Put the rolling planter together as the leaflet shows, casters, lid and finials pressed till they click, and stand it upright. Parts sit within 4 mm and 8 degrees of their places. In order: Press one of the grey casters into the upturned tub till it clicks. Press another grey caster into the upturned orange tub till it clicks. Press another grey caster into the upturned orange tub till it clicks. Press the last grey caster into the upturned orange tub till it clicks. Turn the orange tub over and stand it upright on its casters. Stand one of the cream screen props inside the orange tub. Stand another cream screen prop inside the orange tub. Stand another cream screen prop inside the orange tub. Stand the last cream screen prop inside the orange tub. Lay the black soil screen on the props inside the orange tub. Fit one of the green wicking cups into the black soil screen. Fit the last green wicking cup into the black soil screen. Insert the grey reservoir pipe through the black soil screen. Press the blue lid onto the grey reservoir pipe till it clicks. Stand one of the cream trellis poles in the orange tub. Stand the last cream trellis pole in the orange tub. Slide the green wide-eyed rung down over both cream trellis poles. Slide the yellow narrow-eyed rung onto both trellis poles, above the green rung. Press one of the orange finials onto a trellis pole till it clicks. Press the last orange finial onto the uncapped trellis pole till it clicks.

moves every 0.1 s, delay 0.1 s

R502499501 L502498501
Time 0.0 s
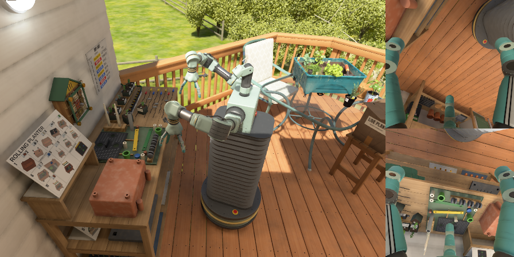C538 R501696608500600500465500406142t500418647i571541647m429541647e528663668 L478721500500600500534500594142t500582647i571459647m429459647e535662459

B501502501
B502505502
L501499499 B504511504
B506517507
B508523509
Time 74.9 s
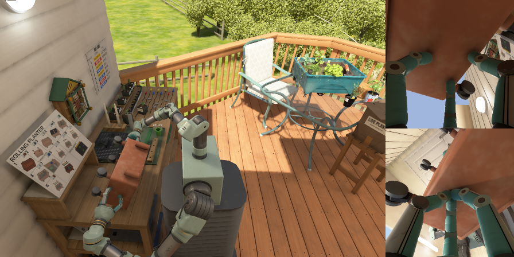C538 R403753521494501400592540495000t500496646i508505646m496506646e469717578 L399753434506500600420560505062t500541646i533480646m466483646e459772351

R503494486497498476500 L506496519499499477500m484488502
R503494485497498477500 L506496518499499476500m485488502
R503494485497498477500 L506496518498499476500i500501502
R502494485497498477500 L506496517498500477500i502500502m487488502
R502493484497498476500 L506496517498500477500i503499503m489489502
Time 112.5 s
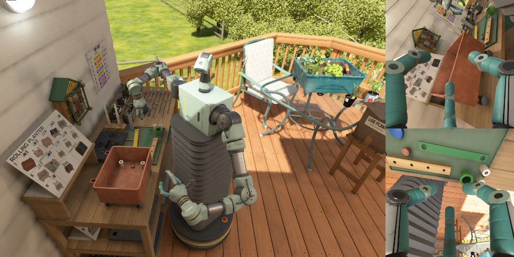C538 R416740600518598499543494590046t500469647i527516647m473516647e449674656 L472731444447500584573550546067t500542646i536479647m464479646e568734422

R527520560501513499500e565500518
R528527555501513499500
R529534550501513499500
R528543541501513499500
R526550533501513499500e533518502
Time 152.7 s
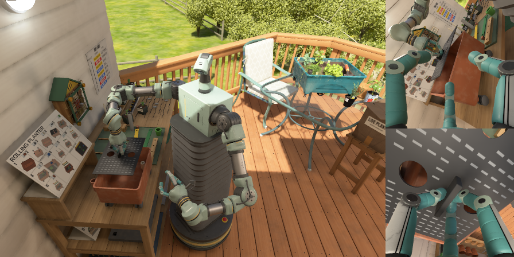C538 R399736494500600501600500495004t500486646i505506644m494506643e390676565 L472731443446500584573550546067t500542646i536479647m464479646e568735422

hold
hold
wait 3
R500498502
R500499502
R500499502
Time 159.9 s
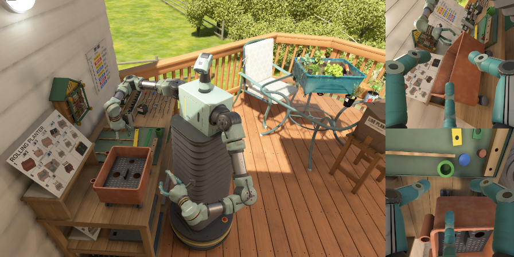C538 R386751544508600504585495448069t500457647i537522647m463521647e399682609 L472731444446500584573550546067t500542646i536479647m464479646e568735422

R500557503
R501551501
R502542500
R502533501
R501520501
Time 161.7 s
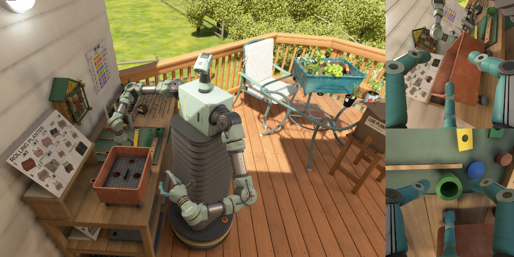C538 R385776544508600504584495445070t500457647i537522647m463521647e400693606 L472731443446500584573550546067t500542646i536479647m464479646e568735422

R502519498
R502519499t500505500i497498500m504498500
R502515499i496497500
R502510500t500506500i496497500m505497500
R501505500t500506500i496498500m505497500
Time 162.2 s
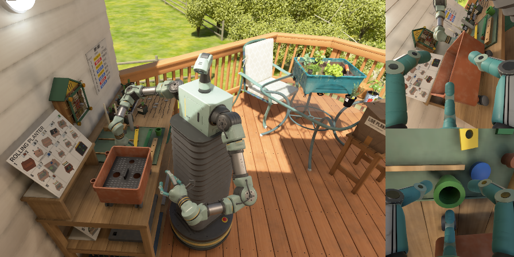C538 R386783543508600504584495446062t500461647i535520647m466520647e400697604 L472731443446500584573550546067t500542646i536479647m464479646e568735422

Rt500506500i496498500m505497500e498498496
Rt500506500i496498500m505497500
Rt500506500i496498500m505497500
R501499501t500506500i496498500m505497500
Rt500502499i498499499m502499499
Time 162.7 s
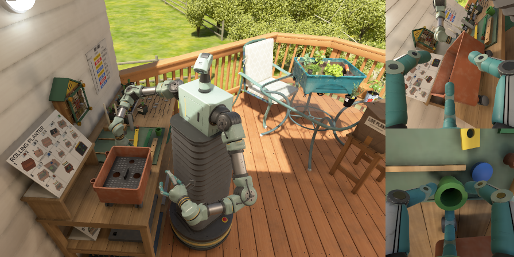C538 R386784543508600504584495446049t500470647i530517647m472516647e400697603 L472731443446500584573550546067t500542646i536479647m464479646e568735422

Rt500505498i494496498m506496498
Rt500508497i490494497m511494496
Rt500509496i488493496m512493495
Rt500509497
R501496500m511494496
R501491500
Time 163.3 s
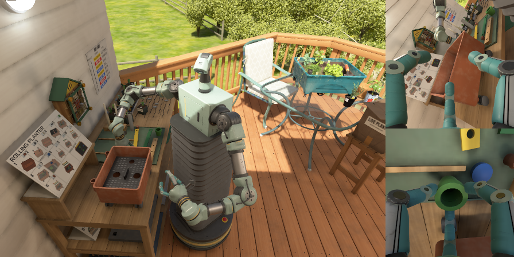C538 R386784543508600504584495446046t500471646i529517646m474515646e400697603 L472731443446500584573550546067t500542646i536479647m464479646e568735422

R501482500
R501472501499502501500
R501461500498504501500
R501452500498505500500
R501444499497506500500
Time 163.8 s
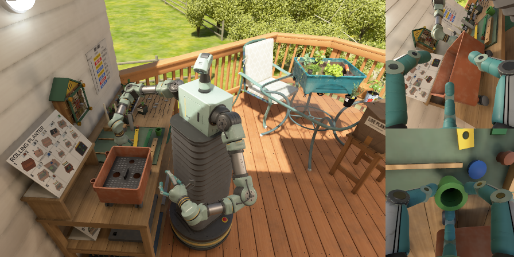C538 R386774543507600502583495444046t500471646i529517646m474515646e400691607 L472731443447500584573550546067t500542646i536479647m464479646e568735422

R501438498497507500500
R502434495496508500500
R502432492496509499500
R502432486496509499500
R502434480497508499500
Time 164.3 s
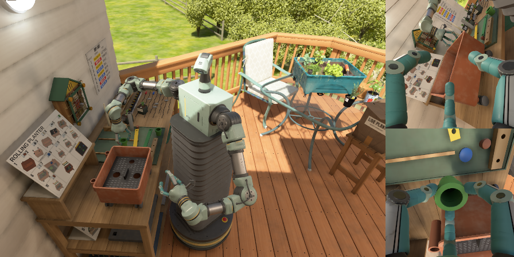C538 R386747541507600496575492435046t500471646i529517646m474515646e400681611 L472731443447500584573550546067t500542646i536479647m464479646e568735422

R503439471497508499500
R503445462497508499500
R504455452496508499500
R505466444496508499500
R505478438496508499500e484493444
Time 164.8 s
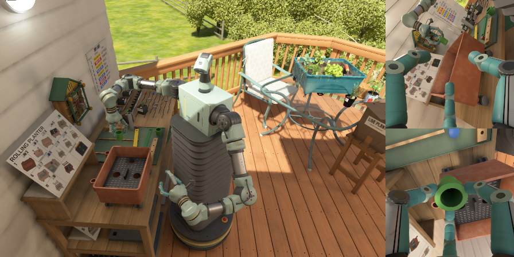C538 R387723525508599490567487427046t500471646i529517646m474515646e394675598 L472731443446500584573550546067t500542646i536479647m464479646e568735422

R505488434496508499500
R505499434496509499500
R505509435496509499500
R505523441496509499500
R504536451496508499500
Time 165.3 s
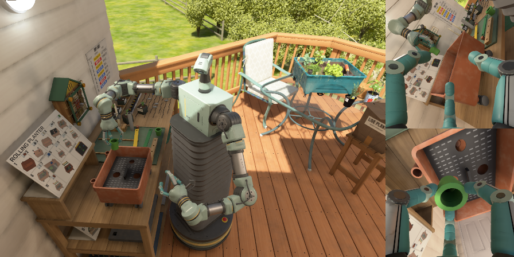C538 R388721499508598484558483420046t500471646i529517646m474515646e390675578 L472731443446500584573550546067t500542646i536479647m464479646e568735422

R503545465496507499500
R502548479496507499500
R501545490496506499500
R501538497497505499500
R500526500
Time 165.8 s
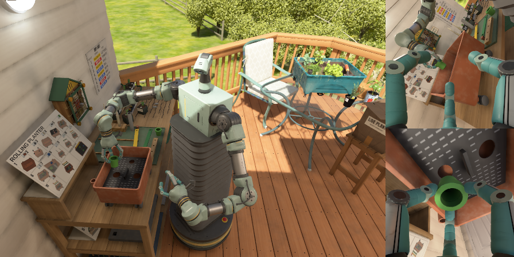C538 R389741483508597478548477415046t500471646i529517646m474515646e392691567 L472731443446500584573550546067t500542646i536479647m464479646e568735422

R500514501498502500500
hold
R501501501
hold
hold
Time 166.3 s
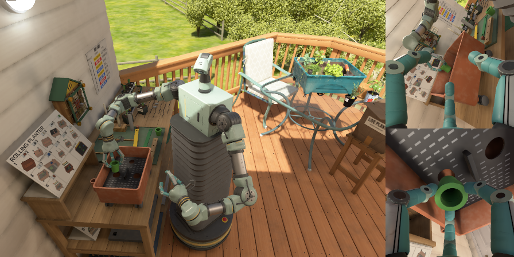C538 R389746483508597476545475414046t500471646i529517646m474515646e393694568 L472731443446500584573550546067t500542646i536479647m464479646e568735422

hold
hold
R501499502
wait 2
R500505500501500500500
R499512498501500499500
R499516497
R499515498501500499500
R500513500
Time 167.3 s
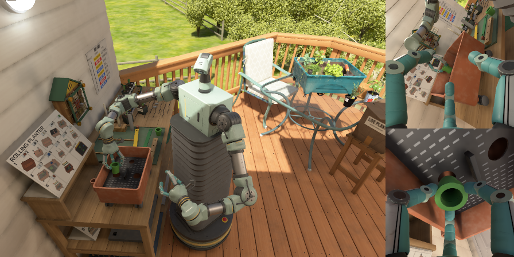C538 R389751483509597477545476414046t500471646i529517646m474515646e393696566 L472731443446500584573550546067t500542646i536479647m464479646e568735422

R501510501
R501507503
R501504504
R501503503502500500500
R501502500505500500500
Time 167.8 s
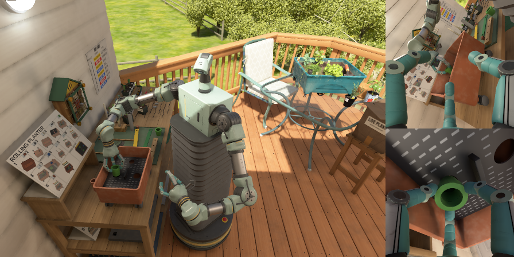C538 R389755483509597478545476414046t500471646i529517646m474515646e394698566 L472731443446500584573550546067t500542646i536479647m464479646e568735422

R500502495511500500500
R500503492515500500500
R500505491515500500500
R500507492513500500500
R501510496508500500500
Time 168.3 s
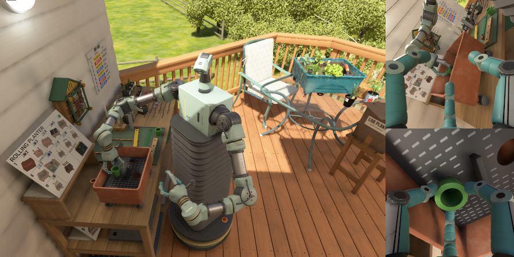C538 R388757481509599493545489411046t500471646i529517646m474515646e394694555 L472731443446500584573550546067t500542646i536479647m464479646e568735422

R501512499504500500500
R501513502
R501512502
hold
hold
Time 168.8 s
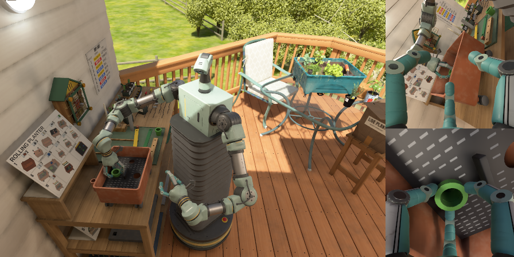C538 R389763480510600500545496411046t500471646i529517646m474515646e396696549 L472731443446500584573550546067t500542646i536479647m464479646e568735422

hold
hold
R500499501t500504499i494496499m505497499
Rt500499500i499500500m501500500
Rt500499500i501501500m499501500
R501499501t500498500i502501500m498501500
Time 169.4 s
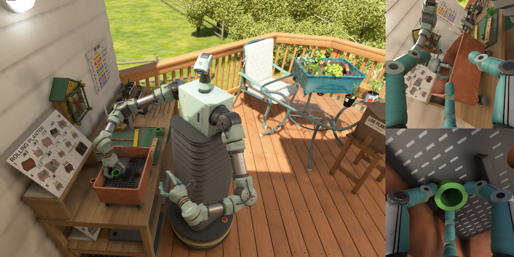C538 R388763480509600500545496411047t500470647i530517647m473516647e396696549 L472731443446500584573550546067t500542646i536479647m464479646e568735422

Rt500497500i503502500m497502500
Rt500494500i504502500m496502500
Ri502501500
Ri499500500
Ri499500500m498501500
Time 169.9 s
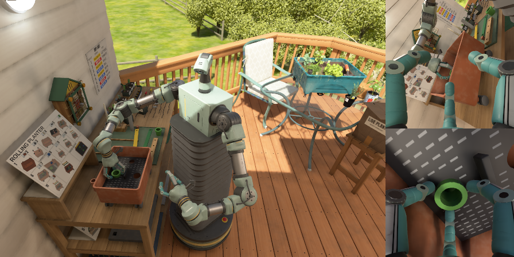C538 R389763480510600500545496411058t500463647i533519647m469518647e396696549 L472731443446500584573550546067t500542646i536479647m464479646e568735422

Rm498501500
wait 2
R501489502
R501477502t500496500i503502500m495503500
R500463502t500494500i505502500
R500454503i504502500
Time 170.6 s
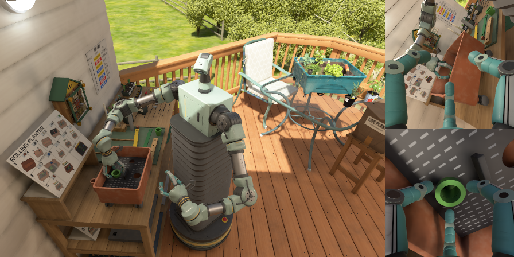C538 R389757480509600500545496411065t500460647i535520647m464521647e395693550 L472731443446500584573550546067t500542646i536479647m464479646e568735422

R502451514500497500500
R504452528500493500500
R507463546500490500500
R508475559500488500500
R507486568500488500500
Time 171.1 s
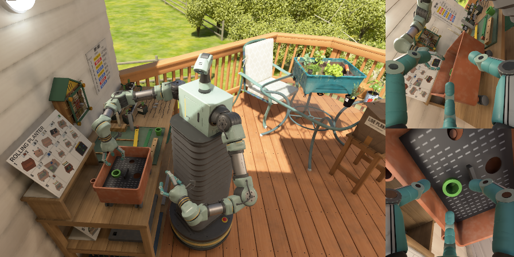C538 R390740493509600501554496416070t500457647i537521647m463522647e391682563 L472731443447500584573550546067t500542646i536479647m464479646e568735422

R505491570500488500500
R504494570500488500500
R503496570500488500500
R503497570500488500500
R503498570500488500500
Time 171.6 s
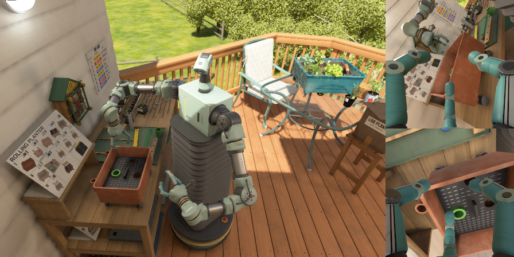C538 R391737520508600501567496426070t500457647i537521647m463522647e392679587 L472731443446500584573550546067t500542646i536479647m464479646e568735422

R503498570500488500500
R503499570501488500500
R503500570501488500500
R504501569501488500500
R506502569500488500500
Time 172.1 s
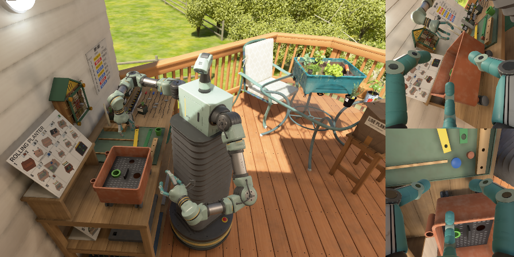C538 R392738553507600503580496441070t500457647i537521647m463522647e405675620 L472731443446500584573550546067t500542646i536479647m464479646e568735422

R507502569500488500500
R509504569500488500500
R510505569501488500500
R512507568501488500500
R514509567500488500500
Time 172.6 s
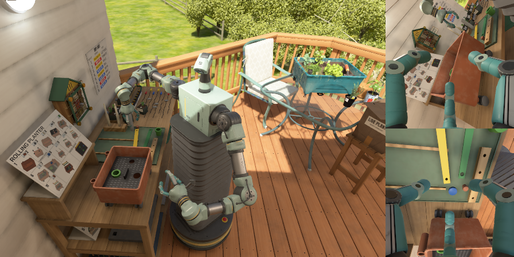C538 R395740580506600504589496454070t500457647i537521647m463522647e421672639 L472731444446500584573550546067t500542646i536479647m464479646e568735422

R517512566500487500500e551489533
R520515564500487500500e551490529
R527521559501488500500e548490524
R533526552501488500500e547490521
R540533542500489500500e542494516
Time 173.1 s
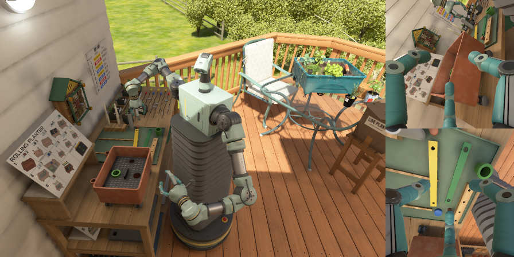C538 R404748610506600506596496474070t500457647i537521647m463522647e447666655 L472731444447500584573550546067t500542646i536479647m464479646e568734422

R544539532500489500500
R547542516500490500500
R549541502500491500500
R547538491500492500500
R542533486500494500500e495513499
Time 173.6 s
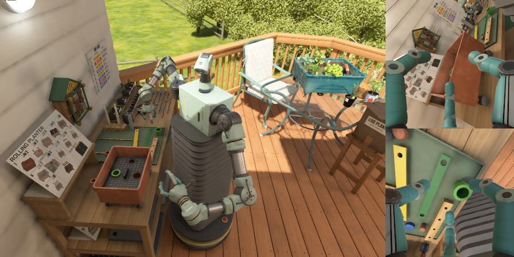C538 R424766617505600507599496488070t500457647i537521647m463522647e457667658 L472731443446500584573550546067t500542646i536479647m464479646e568735422

R534528486500494500500
R526523488500495500500
R516515493
hold
hold
